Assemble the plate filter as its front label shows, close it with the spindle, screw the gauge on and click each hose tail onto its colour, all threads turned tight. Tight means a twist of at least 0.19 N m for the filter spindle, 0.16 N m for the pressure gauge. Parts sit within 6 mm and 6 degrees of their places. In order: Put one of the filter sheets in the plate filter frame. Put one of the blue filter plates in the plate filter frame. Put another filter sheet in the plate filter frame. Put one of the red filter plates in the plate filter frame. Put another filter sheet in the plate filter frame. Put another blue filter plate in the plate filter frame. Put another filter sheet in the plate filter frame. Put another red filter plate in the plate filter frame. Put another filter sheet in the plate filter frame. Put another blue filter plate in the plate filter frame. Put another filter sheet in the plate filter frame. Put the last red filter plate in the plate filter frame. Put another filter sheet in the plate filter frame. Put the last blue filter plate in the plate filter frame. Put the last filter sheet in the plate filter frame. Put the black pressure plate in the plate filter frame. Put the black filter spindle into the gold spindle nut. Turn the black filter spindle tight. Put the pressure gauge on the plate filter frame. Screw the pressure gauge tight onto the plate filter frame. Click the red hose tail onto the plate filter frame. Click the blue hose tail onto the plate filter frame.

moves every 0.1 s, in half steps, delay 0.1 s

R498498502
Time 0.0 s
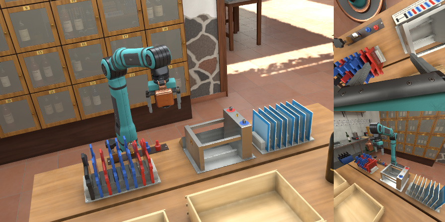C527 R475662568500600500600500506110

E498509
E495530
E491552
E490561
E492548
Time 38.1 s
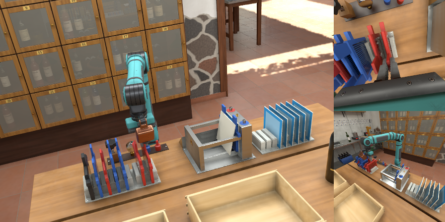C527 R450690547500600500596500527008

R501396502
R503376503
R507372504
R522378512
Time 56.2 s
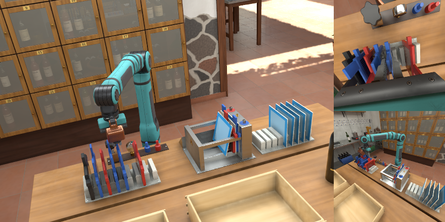C527 R420691554500600500597500526007

R499498502
R499488502
R499468502
R499434502
R501402502498500501500
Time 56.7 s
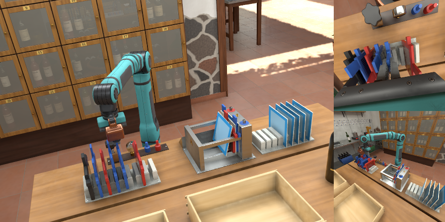C527 R420689554500600501597499526008

R501378502
R501366502
R500362500
R500362500498500499500
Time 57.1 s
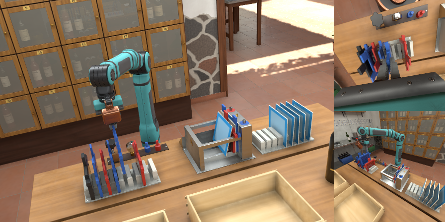C527 R420667554500600500596500526008

R503370503496500501500
R511386505494500500500
R532414513
R561444521
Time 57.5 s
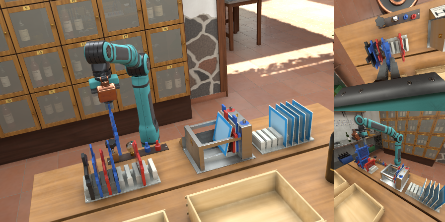C527 R421645554500600498596501526008

R591474531
R614490539
R625500544
R628504547
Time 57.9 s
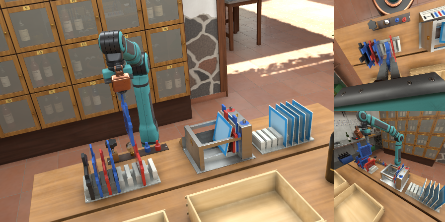C527 R437640559499600497596502526008

R628510547
R628512547501500498500
R628514547
R628512547
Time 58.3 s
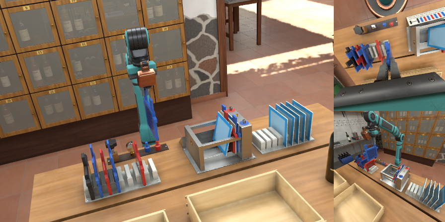C527 R457642566499600498596502526008

R628512549501500498500
R628512549502500499500
R628514547
R628516548
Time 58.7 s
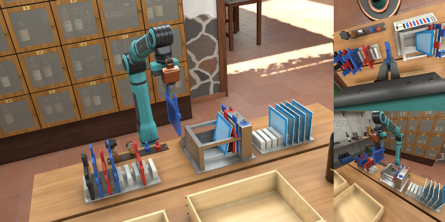C527 R483645575499600499596501527008

R628518548
R626524547
R621530542502500499500
R617538536
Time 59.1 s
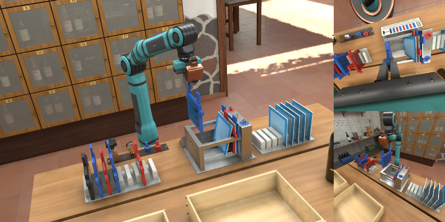C527 R506649583499600499596501527008

R600538530
R577534521
R546520515499502498500
R521508508
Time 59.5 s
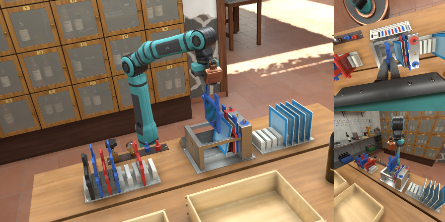C527 R523655588499600501596501527008

hold
hold
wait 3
R496496501
hold
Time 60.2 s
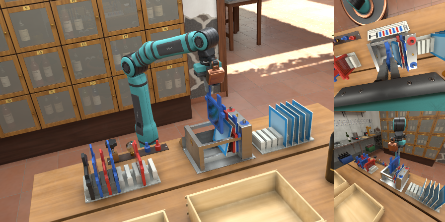C527 R524656589500600500597500526008

hold
hold
R497514503
R495530503
R495550503
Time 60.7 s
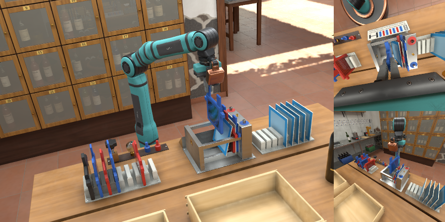C527 R524657588500600500597500526008

R498560501
R499578502
R499590502
R498590501
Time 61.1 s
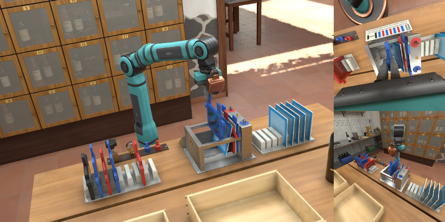C527 R524668588500600500597500526008

R499578502
R507554504
R518530509
R528512510
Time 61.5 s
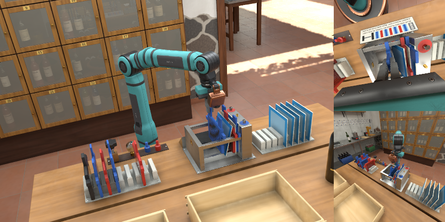C527 R524683588500600500597500526008

R534502511499498498500
R534498511
R530498512
R519498507
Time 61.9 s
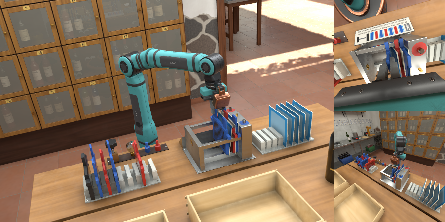C527 R530685590500600500596500527008

hold
R501498502
hold
hold
R498498501500500500512
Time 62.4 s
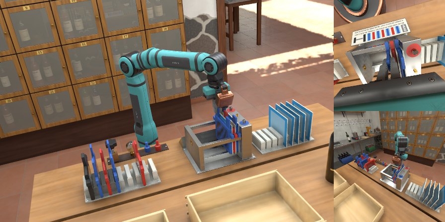C527 R533685591500600500596500527008

hold
hold
hold
R498488501500498500500
R498468501500494500500
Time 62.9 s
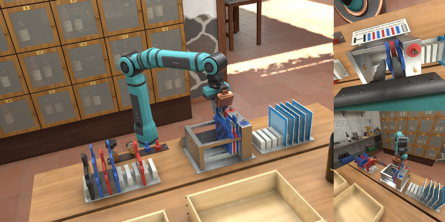C527 R533685591500600500596500527020

R501446502500484500500
R510432503498472499500
R529442503498452499500
R549464499500430500500
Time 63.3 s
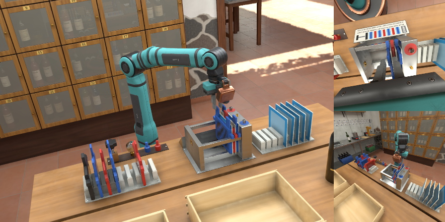C527 R534677591500600500594500535020

R571486499500410500500
R584498500500396500500
R591500500500388500500
R592502500500384500500
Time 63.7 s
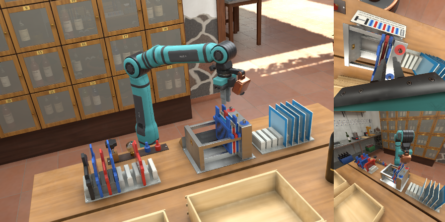C527 R545673590500600500565500576020

R592502499500384500500
R591502498502384499500
R591502498502386500500
R590502499500386500500
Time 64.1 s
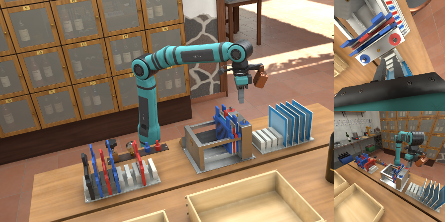C527 R560674590500600499508501600020

R592502499500386498500
R592500500501384498500
R592502499501384498500
R591502500500384500500
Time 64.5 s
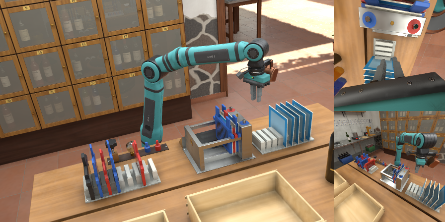C527 R578674589500600500434500575020

R588504499500388500500
R584510500500392500500
R570530501500406500500
R547558501500424500500
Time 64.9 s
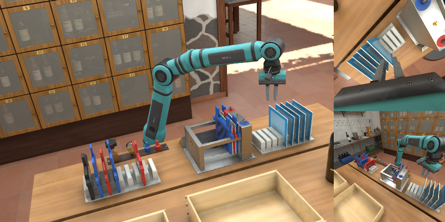C527 R593675589500600500403500523020

R524576502500446500500
R508576501500468498500
R500564502500484498500
R498554501
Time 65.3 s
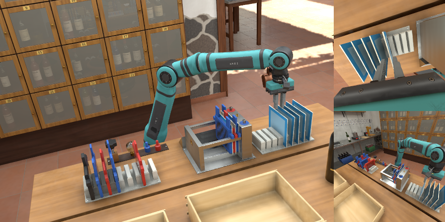C527 R602688589500600500403500476020

R498538501
R498520501
hold
hold
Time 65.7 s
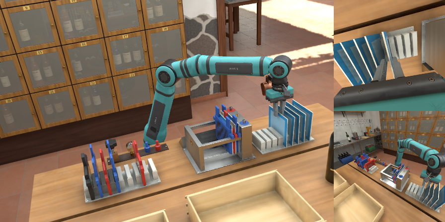C527 R602696589500600500404500473020

hold
hold
R499498502500500500480
hold
hold
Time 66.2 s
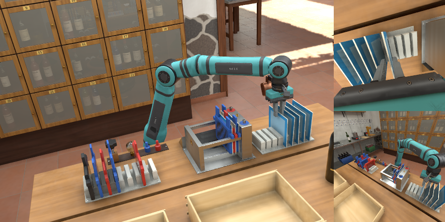C527 R602696589500600500404500474020

hold
R498486501
R497466503
R497434503
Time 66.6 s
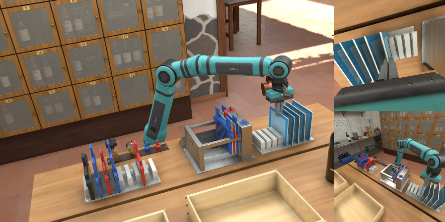C527 R602696589500600500404500474002

R497404503
R496380501498502499500
R494368500499506498500
R482366499499520498500
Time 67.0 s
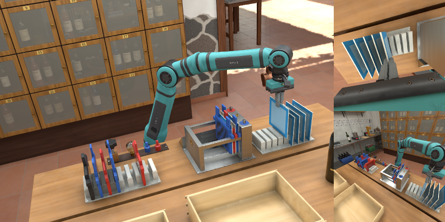C527 R602681589500600500404500474002

R464370495500542494500
R445380491500570492500
R427388489500592488500
R416402487499606486500
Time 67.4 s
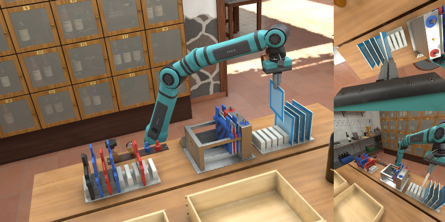C527 R597659588503600499400503496002

R412412484498612486500
R403430482499612490500
R396452480503612492500
R389474480504612495500
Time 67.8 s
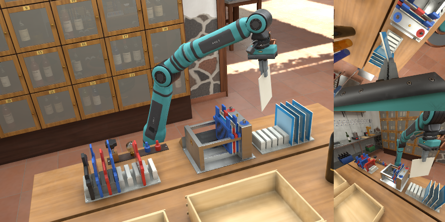C527 R582643585509599495420511559002

R384488480507614496500
R381494481507614497500
R381496479508614497500
R380498478507612497500
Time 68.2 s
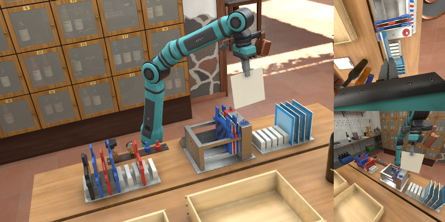C527 R564640581508599493469510595002

R379496480508612498500
R381496481508612499500
R381496482508612500500
R392502481506606499500
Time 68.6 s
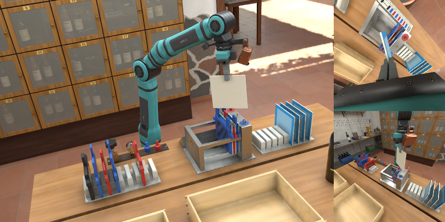C527 R541640576504600494545503589002

R406506486504594499500
R436524492504574501500
R468548500504554505500
R502574505502538508500
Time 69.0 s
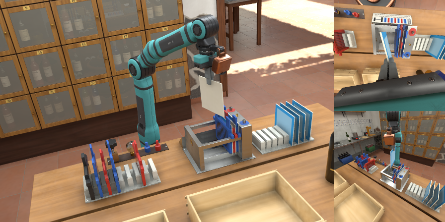C527 R524641573502600496588500548002

R524594511500526509500
R529590513501518509500
R526574511500512506500
R517546507501508504500
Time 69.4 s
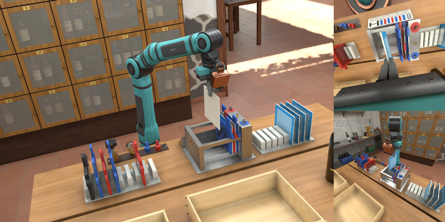C527 R526657575496600498595504530002

hold
hold
hold
R501514502
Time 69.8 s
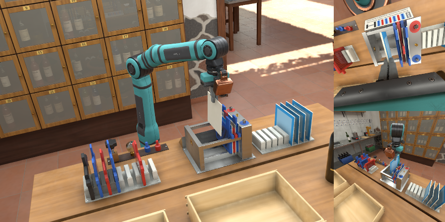C527 R528663575494600498596506526002

R505532503
R505554503
R501566502
R499582502
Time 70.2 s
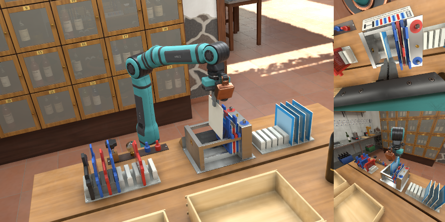C527 R529670575494600498596506526002

R498588501
R498580501
R497562503
R497542503
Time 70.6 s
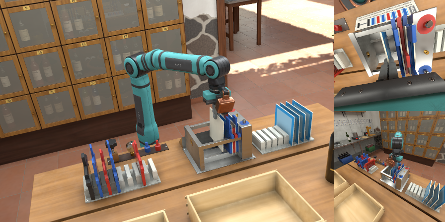C527 R529685575494600498596506526002

R497530503
R498516501
hold
R499498502
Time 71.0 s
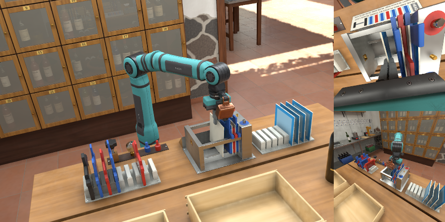C527 R529690575494600498596506526002

hold
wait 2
R498498501501500498518
hold
hold
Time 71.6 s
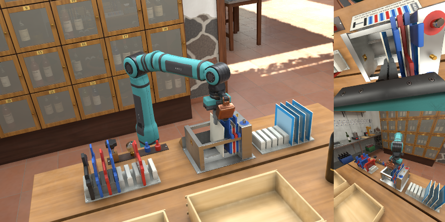C527 R530690575495600498596506526013

hold
R498494501
R499476502
R499456502
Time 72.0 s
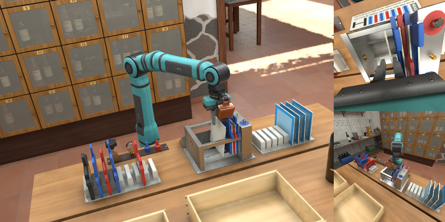C527 R530690575495600498596505526020

R497436503
R488430499
R465442491
R439460481
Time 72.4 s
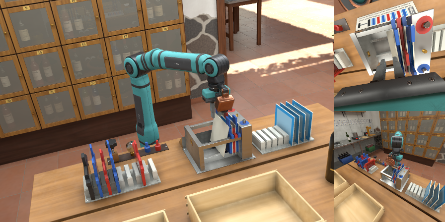C527 R529681575495600498596505526020

R408478471
R389486466501500498500
R376490460
R372490459501500498500
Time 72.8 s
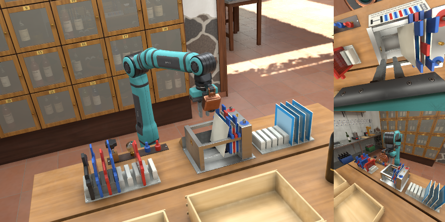C527 R516676570495600499596505526020

R372492459
R372492459501500498500
R372492461
R372490459499500498500
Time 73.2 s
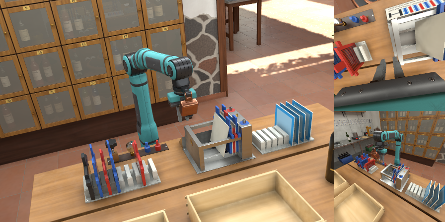C527 R491675562497600500596503526020

R374492460
R373492457
R373492457500500500500
R373492457
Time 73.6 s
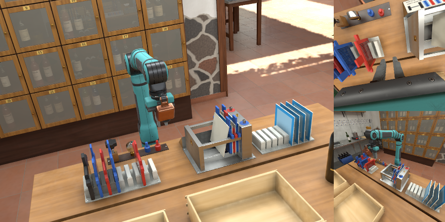C527 R471674555499600499596501526020

R378494461501500498500
R388500464
R412520472
R437544479
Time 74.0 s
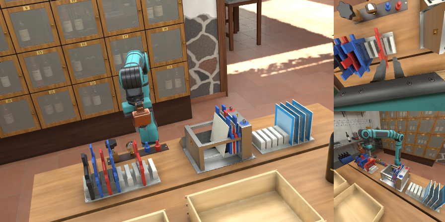C527 R447673547501600500597500526020

R467568491
R486578496
R498570501
R499554502500500500500
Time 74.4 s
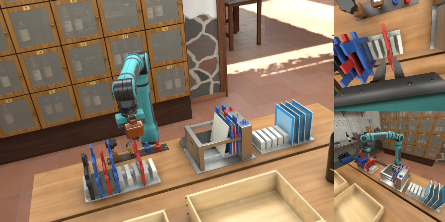C527 R441685545500600500596500526020

R499528502
hold
R501500502
R501498502
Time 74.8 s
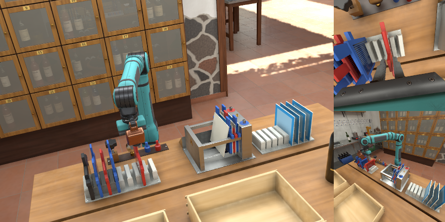C527 R441691545500600500597500526020

hold
hold
hold
R501498502
hold
R504498501
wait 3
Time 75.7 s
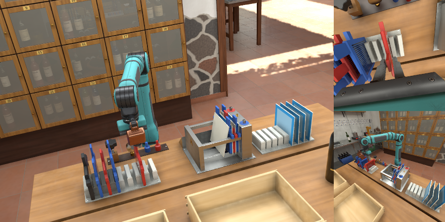C527 R441691545500600500596500526020

R499498504500500500480
hold
hold
hold
R499494502
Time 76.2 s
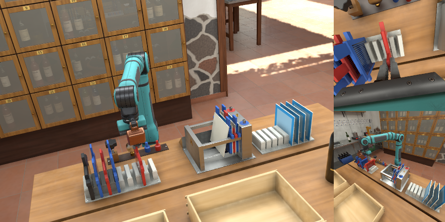C527 R441691545500600500596500526008

R499478502
R499454502
R501422502
R501396502
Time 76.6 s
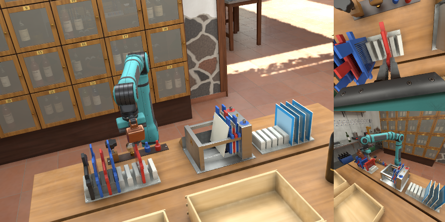C527 R441686545500600500596500526008

R504376501
R507370504
R526378511
R546392521
